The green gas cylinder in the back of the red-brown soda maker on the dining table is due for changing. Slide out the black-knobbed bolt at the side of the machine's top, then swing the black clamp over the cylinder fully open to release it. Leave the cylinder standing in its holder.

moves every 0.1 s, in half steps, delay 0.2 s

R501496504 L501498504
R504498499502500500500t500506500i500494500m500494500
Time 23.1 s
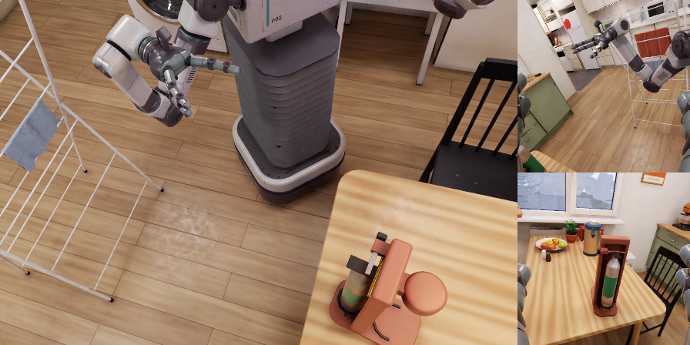C561 R462659387579507439441482422126t500425646i512574647m488574647e406745446 L576644449405507471476540588126t500575645i512426647m488426647e631720516

R510502490506502497500t500512500i500489500m500489500
R520506476513506493500i500489500m500489500
R530508464522510490500t500510499i500490499m500490499
R542510455528512486500t500507500i500489500m500489500
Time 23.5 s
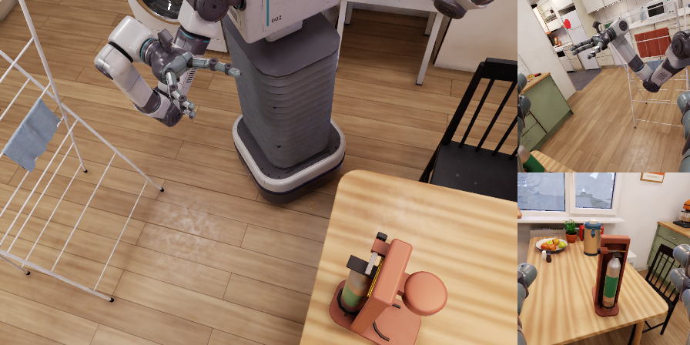C561 R463660385578508438440486422115t500433646i512566647m488566647e406745446 L576644449405507471476540589126t500575645i512426647m488426647e631720516

R548514452528512486500t500506500i500489500m500489500
R554516451530512488500t500505500i500488500m500488500e500474469
R558516452533514490500t500506500i500489500m500489500e503468461
R564514453533514490500t500507500i500489500m500489500
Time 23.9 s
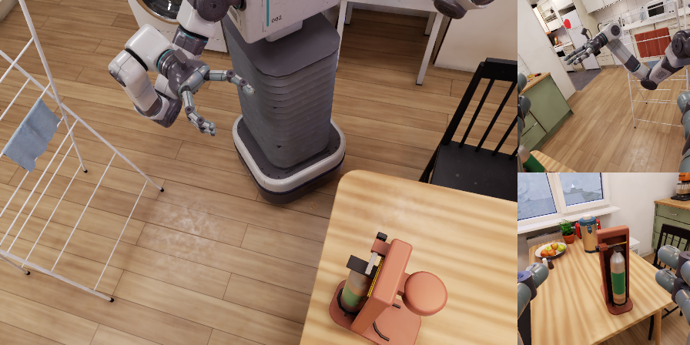C561 R473664374574514434433507426094t500442646i512553647m488553647e404741443 L576644449405507471476540589126t500575645i512426647m488426647e631720516

R569514456531514492500t500508500i500488500m500488500
R574516459531514494500t500509500i500488500m500488500e520454445
R574516461533516494500t500509500i500488500m500488500e536458442
R578516463534516496500t500509500i500488500m500488500e549460440
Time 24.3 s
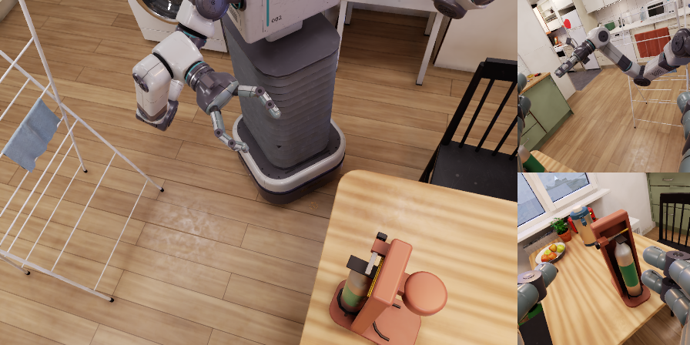C561 R487668363568526432427529438072t500450646i512540647m488540647e405733434 L576644449405507471476540589126t500575645i512426647m488426647e631720516

R579516466532516498500t500508500i500495500m500495500e564460441
R580516470533516500500t500511500i500494500m500494500e577466444
R578514473531518500500t500512500i500496500m500496500e584466449
R579514475531520500500t500512500e587466455
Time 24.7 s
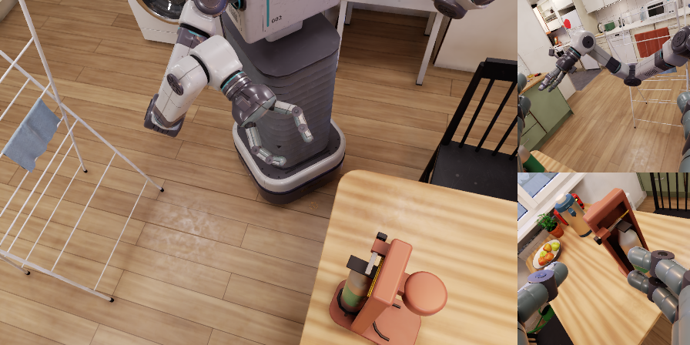C561 R504673355561542432421544457051t500460646i512529647m488529647e415724421 L576644449405507471476540589126t500575645i512426647m488426647e631720516

R577514475529520503500t500507498i500492498m500492498e589466463
R575514477527522505500t500502500i500499500m500499500 L498496502
R570516481527522505500t500502500e572450472
R567516477527524505500e556436475
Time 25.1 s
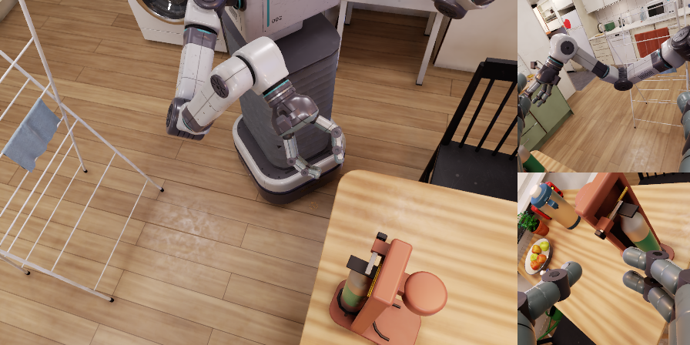C561 R520677348550558436416550480033t500473645i512523646m488523646e433716411 L576644449405507471476540589126t500575645i512426647m488426647e631720516

R560516474525526505500e551428478
R556514475522526506500e554428484
R552516474522528506500e557430489
R545510471519530504500e560430495
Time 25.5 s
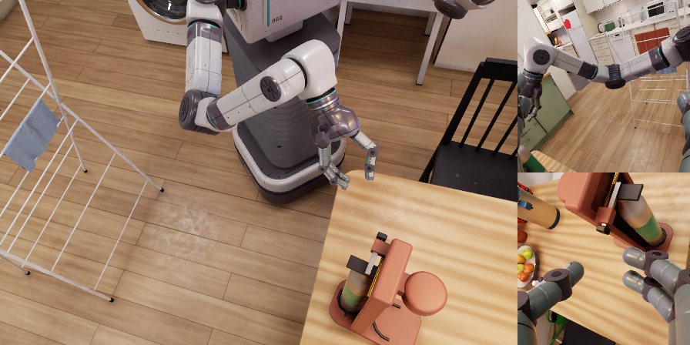C561 R535682343535572441412548506033t500474646i512524647m488524647e447703406 L576644449405507471476540588126t500575645i512426647m488426647e631719516

R539506468517530505500e565430500
R532502465513532506500e567430508
R525498463511534504500e570426513
R520494466511532502500e571428521
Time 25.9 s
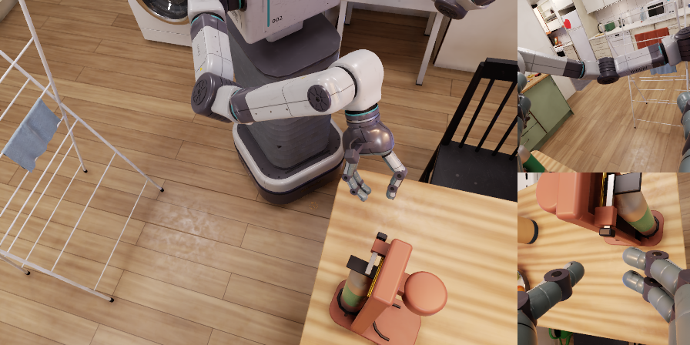C561 R544685336519582446415541532033t500474646i512524647m488524647e459688405 L576644449405507471476540589126t500575645i512426647m488426647e631720516

R516494466511530502500e579426530
R511494473507524503500e574434535
R505496483504518501500e563446533
R500494492502510500500
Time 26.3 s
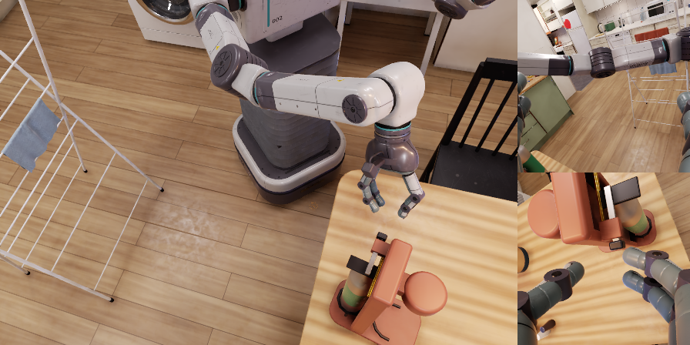C561 R548685328504587450424535555033t500474646i512524647m488524647e474672409 L576644449405507471476540588126t500575645i512426647m488426647e631720516

R496498499500504500500
hold
hold
hold
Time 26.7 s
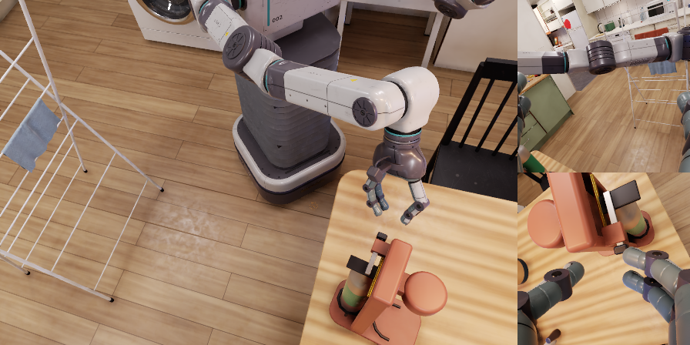C561 R549684326500588452428533561033t500474646i512524647m488524647e482664413 L576644449405507471476540588126t500575645i512426647m488426647e631720516

hold
hold
R493496507
hold
R493496505
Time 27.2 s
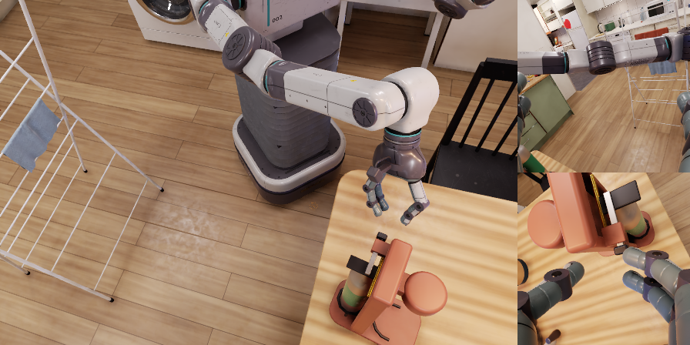C561 R549684326500587452428534560033t500474646i512524647m488524647e482664413 L576644449405507471476540588126t500575645i512426647m488426647e631719516

hold
hold
R497502505
R498516502
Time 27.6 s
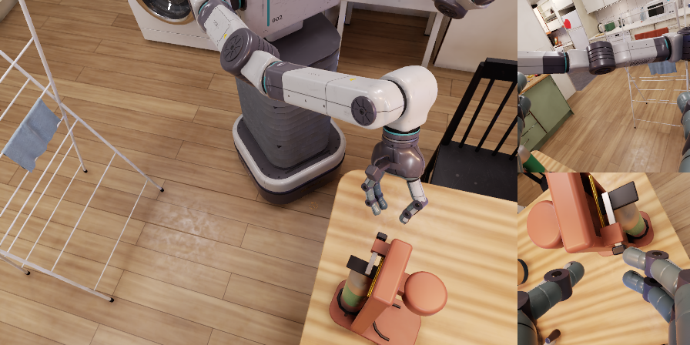C561 R549684326500587452428534560033t500474646i512524647m488524647e480665413 L576644449405507471476540588126t500575645i512426647m488426647e631719516

R498536498
R497560496
R497576494
R494570491
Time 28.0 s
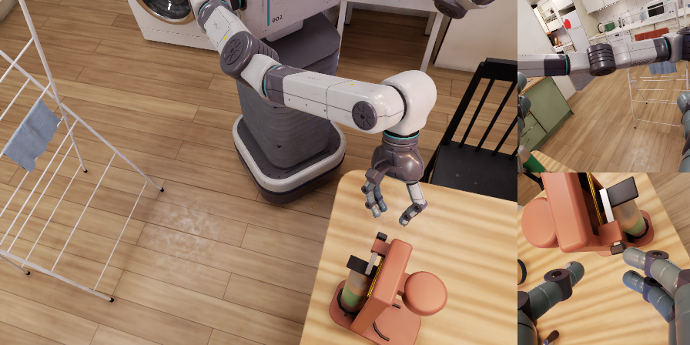C561 R549688326500587452428534560033t500474646i512524647m488524647e480668412 L576644449405507471476540588126t500575645i512426647m488426647e631719516

R492556489
R491534494
R494516499
R496504501
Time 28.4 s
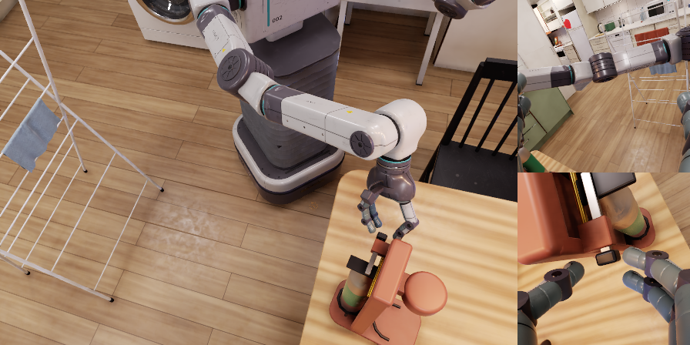C561 R549703323500588452428534561033t500474646i512524647m488524647e477676409 L576644449405507471476540589126t500575645i512426647m488426647e631719516

R496500503
hold
hold
Rt500503500i500497500m500497500
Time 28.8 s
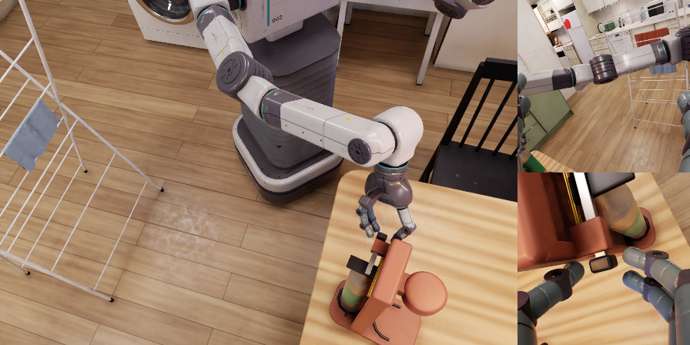C561 R548706323500587452428534560033t500474646i512524647m488524647e476678409 L576644449405507471476540588126t500575645i512426647m488426647e631719516

Rt500509500i500491500m500491500
Rt500503499i500497499m500497499
Rt500512496i500490497m500490497
Rt500503500i500496500m500496500
Rt500503501
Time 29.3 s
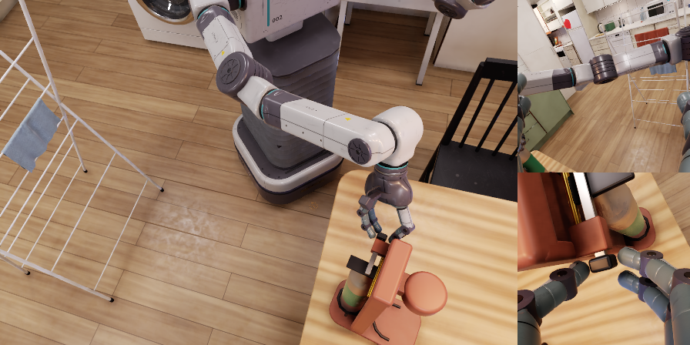C561 R548706323500588452428534560022t500480645i512519647m488519647e476678409 L576644449405507471476540588126t500575645i512426647m488426647e631719516

Rt500496502i500503501m500498502
Rt500506497i500495498m500496498
Rt500517492i500486494m500488494
Rt500529485i500476490m500479490
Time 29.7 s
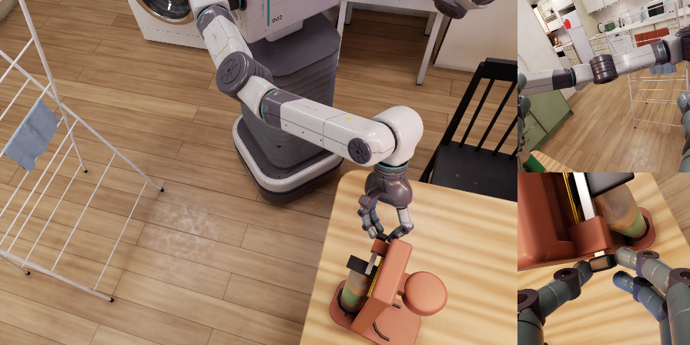C561 R548706323500587452428534560018t500482646i512518647m488515647e476678409 L576644449405507471476540588126t500575645i512426647m488426647e631719516

Rt500524488i500479491m500484493
R498496509t500523488i500478491
R499498515i500476490m500497499
R502498522t500521489i500478491m500501501
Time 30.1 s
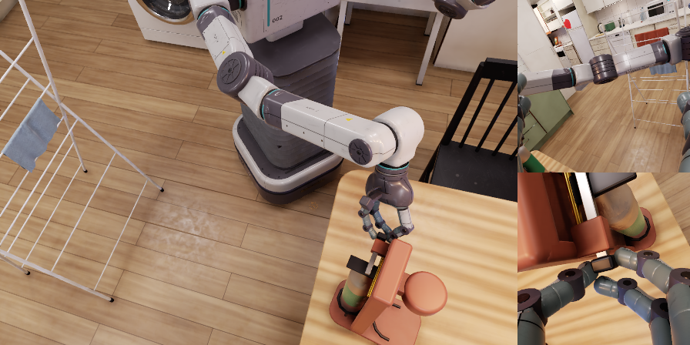C561 R549706323500588452428534561003t500487644i512517646m488497639e476678409 L576644449405507471476540589126t500575645i512426647m488426647e631719516

R505498526t500519491i500479492m500502502
R508498529t500518491i500480492
R510496531t500517492i500481493m500503501
R507498525t500516492i500482493m500503501
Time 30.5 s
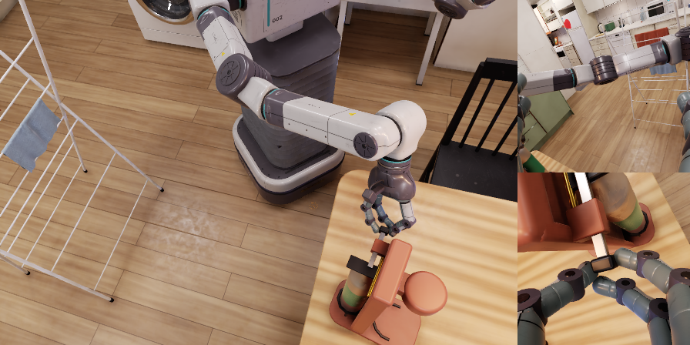C561 R550706326500587451428534561003t500487644i512517646m488498640e476679409 L576644449405507471476540588126t500575645i512426647m488426647e631719516

R504498520t500515493m500503501
hold
hold
hold
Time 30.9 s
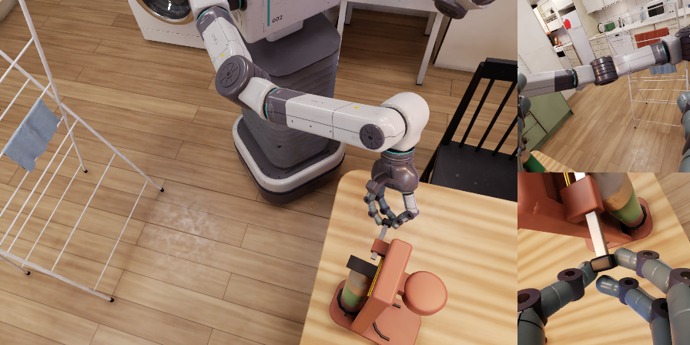C561 R552706330500587451428534561005t500486644i512517646m488500641e475680408 L576644449405507471476540589126t500575645i512426647m488426647e631719516

hold
R497496507t500508497i500491497
R499494506t500500499i500499500
R499488506t500499500i500501500m500501500
R500482508500502498500t500499500i500502500m500502500
R494468509499506494500t500499500i500502500m500503501
R485458507500510490500t500498500i500502500m500504501
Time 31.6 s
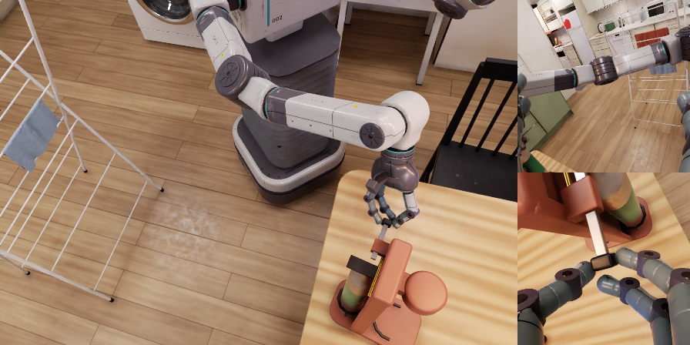C561 R552705331500588452428534561009t500484644i512518647m488501641e475680408 L576644449405507471476540588126t500575645i512426647m488426647e631719516

R476460501501516482500t500495500i500504500m500513503
R468468494502522477500t500495501i500502500m500515504
R456472484501524475500t500496501m500514504 L496498501
R451474477501524475500t500497501m500509503
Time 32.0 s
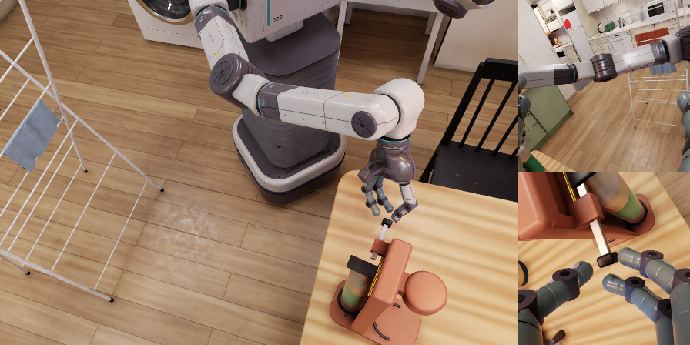C561 R549697331504587451438540567017t500481645i512521646m488509643e472678408 L576644449405507471476540588126t500575645i512426647m488426647e631719516

R446480472501524475500m500506501
R443484470499524476500m500503501e462522493
R445490470499524476500i500501500e464526495
R449498469501524475500e465520497
